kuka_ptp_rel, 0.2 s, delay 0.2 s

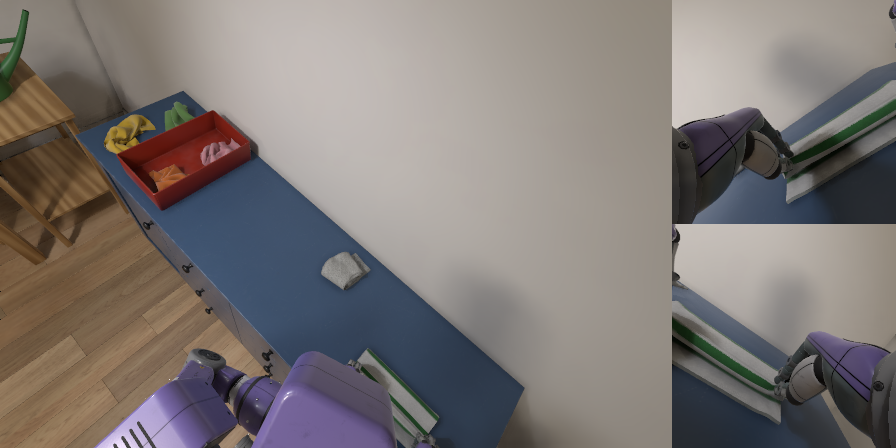R joints 23 57 -39 136 -29 -57 77, 440 -191 39, 54 2 -84, 84 3 54, 0, tips 16 39 124, 22 53 126, 5 51 127, -13 47 121. L joints 41 26 -65 128 -41 -83 67, 434 29 39, 54 2 -84, -84 -2 -54, 0, tips 15 -40 124, 22 -54 127, 3 -51 127, -13 -47 122. Torso joints 419. Base. Camera 189 87 1000, 48 28 -83, 69 -70 16

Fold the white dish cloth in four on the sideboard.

R: PTP_REL {A1 -0.31, A2 -0.03, A3 0.01, A4 -0.34, A5 -0.95, A6 0.58, A7 0.73}
L: PTP_REL {A1 -0.22, A2 -0.01, A3 -0.21, A4 -0.23, A5 -0.67, A6 0.15, A7 0.35}
